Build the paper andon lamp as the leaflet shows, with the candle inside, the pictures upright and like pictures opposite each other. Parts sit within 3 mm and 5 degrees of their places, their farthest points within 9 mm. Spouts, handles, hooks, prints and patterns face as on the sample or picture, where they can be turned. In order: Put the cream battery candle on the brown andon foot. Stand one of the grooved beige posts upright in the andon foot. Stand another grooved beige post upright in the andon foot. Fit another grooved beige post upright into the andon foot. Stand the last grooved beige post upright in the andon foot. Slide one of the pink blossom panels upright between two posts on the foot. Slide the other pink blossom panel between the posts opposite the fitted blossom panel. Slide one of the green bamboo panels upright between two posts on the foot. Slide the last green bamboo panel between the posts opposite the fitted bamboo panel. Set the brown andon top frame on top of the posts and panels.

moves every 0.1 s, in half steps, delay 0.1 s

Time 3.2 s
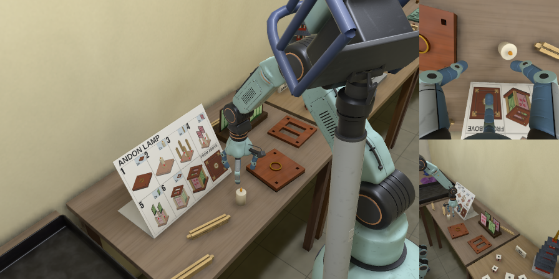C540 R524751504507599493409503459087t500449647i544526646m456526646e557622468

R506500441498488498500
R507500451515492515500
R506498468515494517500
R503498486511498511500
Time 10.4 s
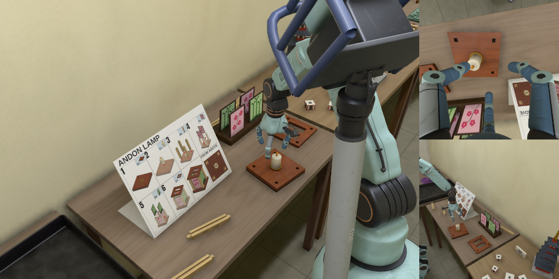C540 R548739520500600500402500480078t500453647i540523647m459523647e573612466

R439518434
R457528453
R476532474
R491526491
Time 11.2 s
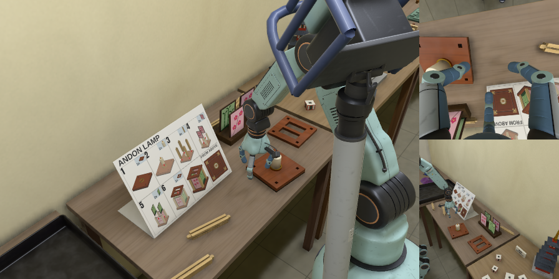C540 R536746506500600500402500480078t500453647i540523647m459523647e567614464

B500500501
B496497511
B489492528
B483487545
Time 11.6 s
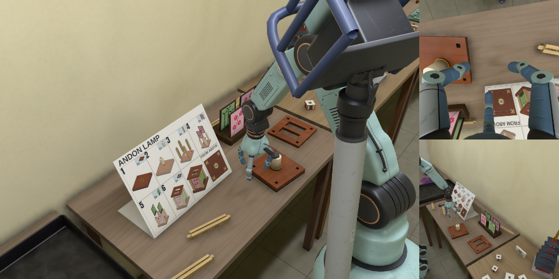C540 R534746503500600500403500476078t500453647i540523647m459523647e567614462

B480484554
B479484555
B482486549
B488490534
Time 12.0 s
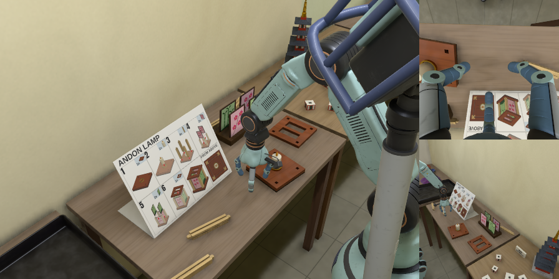C540 R534746489500600500408500461078t500453647i540523647m459523647e572614454

B494495516
hold
hold
hold
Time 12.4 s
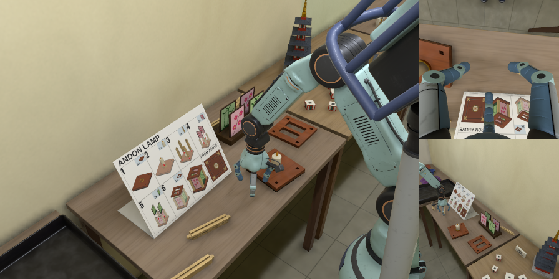C540 R533746487500600500409500458078t500453647i540523647m459523647e573614453

hold
hold
hold
R496502494500494500500
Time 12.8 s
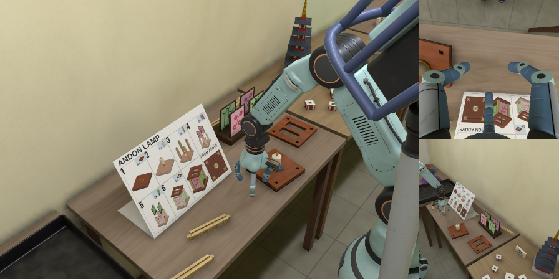C540 R533746487500600500409500458078t500453647i540523647m459523647e573614453

R491504487500484500500
R486506475500470500500
R480506465500458500500
R473510456500448500500
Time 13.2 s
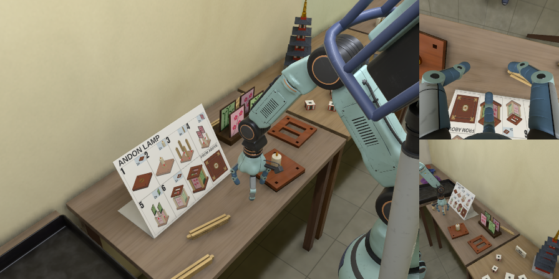C540 R530747482500600500420500440078t500453647i540523647m459523647e571614451

R468512450500440500500
R466512450500436500500
R466510450500436500500
R468510448500438500500
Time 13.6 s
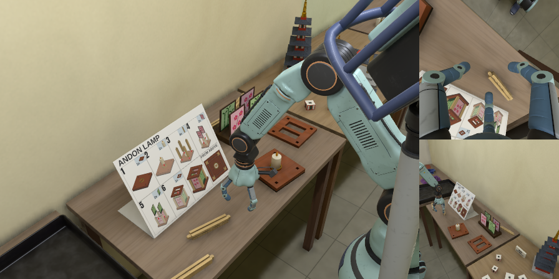C540 R523749471500600500456500410078t500453647i540523647m459523647e566615447

R468512446500436500500
R468512448498436500500
R466512448498436502500
R468512448500438502500
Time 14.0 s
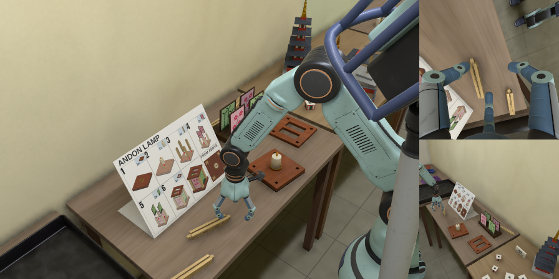C540 R516752459500600500504500400078t500453647i540523647m459523647e561617442

R468512448500438500500
R468512448500438500500
R466512450500436500500
R468512448498436500500
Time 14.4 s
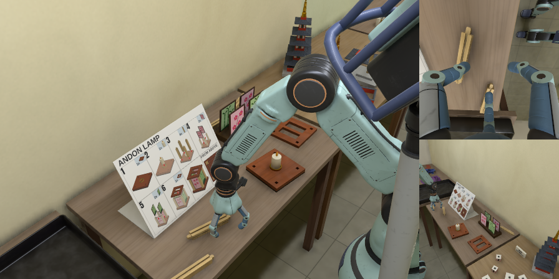C540 R509755448501600501550500414078t500453647i540523647m459523647e555620437

R468512448498438500500
R468514450500440500500
R471516452500442502500
R477518459498450502500
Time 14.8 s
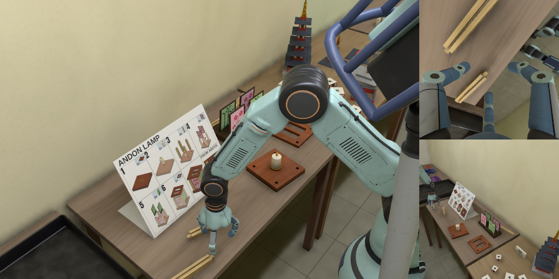C540 R502758437501600500584500445078t500453647i540523647m459523647e550623432

R482518469498462500500
R487518483500478500500
R493516490500488500500
R498508498
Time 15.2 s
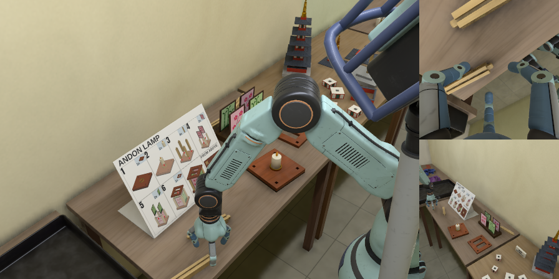C540 R499762432501600500593499464078t500453647i540523647m459523647e547627429

R500504500
hold
R500500500
hold
hold
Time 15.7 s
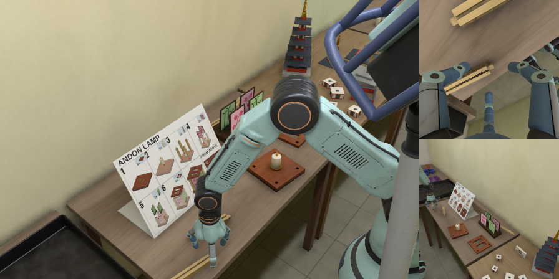C540 R499762432501600500593499464078t500453647i540523647m459523647e547627429

R500508502t500506500i495497500m505497500
R500520504t500512500i490494500m511494500
R500534504t500512500i490494500
R500542504t500513500i489494500m511494500
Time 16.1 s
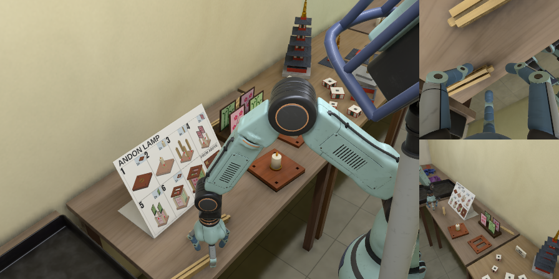C540 R499766433501600500593499464059t500463647i533519647m467519647e545630430

R502538502t500513500i489494500m511494500
R502524500t500513500i489494500m511494500
R500510500t500506500i490494500m511494500
Rt500506500i495497500m505497500
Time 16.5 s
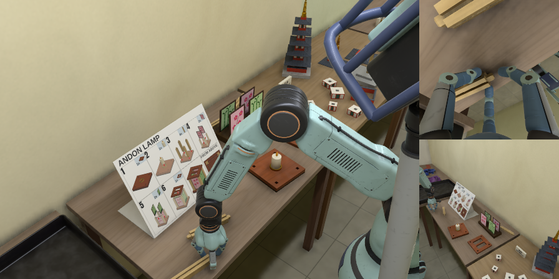C540 R499772433501600500593499464030t500478647i520512647m480512647e542634431

Rt500502499i498499499m501499499
Rt500506498i496497498m504498498
Rt500504498m505497498
hold
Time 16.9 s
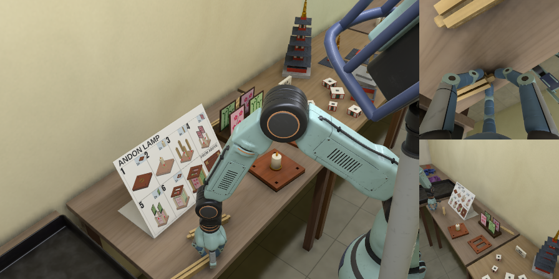C540 R499772433501600500593499464023t500481646i516509646m482511646e542634431

hold
R500492498i499500500m502497499
R498482498t500502500
R494466496i499501500m501497499
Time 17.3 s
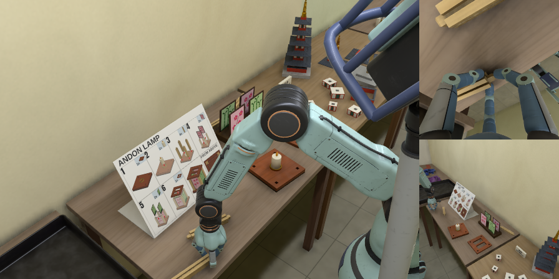C540 R499770433500600500593499464023t500480646i516509646m482511646e543633430

R489450491
R481438483t500502499m501498499
R472430478
R464430472i501499500
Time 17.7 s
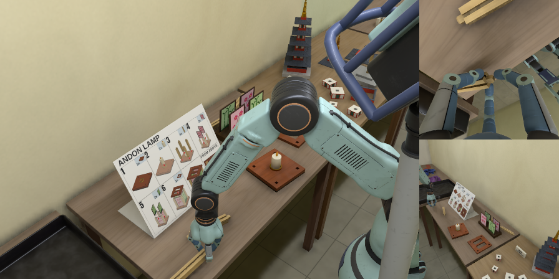C540 R495757429500600500593500464023t500480647i515510646m482511646e547626427

R460436469
R453442463
R449448457
R445452454
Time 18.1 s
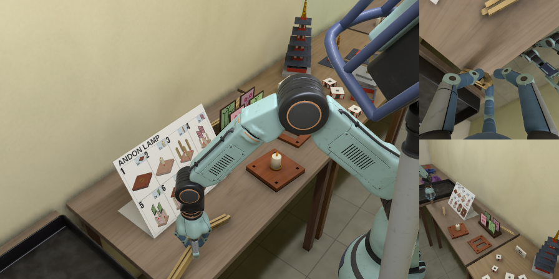C540 R485744422501600500593500464024t500481647i516509646m482511646e549623423

R447456456
R455460463
R466464472
R477474484
